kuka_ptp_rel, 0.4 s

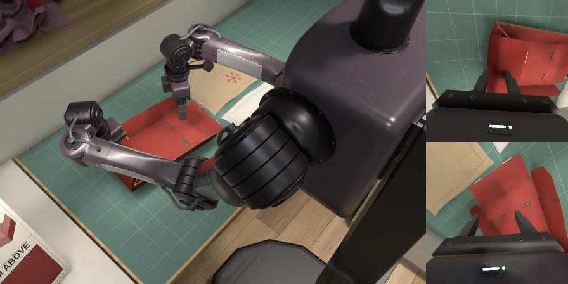R joints 30 -7 -6 61 -67 -94 18, 540 -70 75, 0 0 -100, -84 54 0, 80. L joints 26 -10 27 68 -69 -98 -138, 536 181 72, 0 -22 -97, -11 -97 22, 38. Torso joints 821. Base. Camera -75 503 979, 39 -47 -79, -74 -67 3

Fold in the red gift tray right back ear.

R: PTP_REL {A1 4.96, A2 2.72, A3 -1.71, A4 -6.18, A5 -3.94, A6 4.29, A7 -9.91}
L: PTP_REL {A1 -0.04, A2 -0.04, A3 0.05, A4 0.08, A5 -0.04, A6 -0.04, A7 0.00}
L: GRIP(36.2)
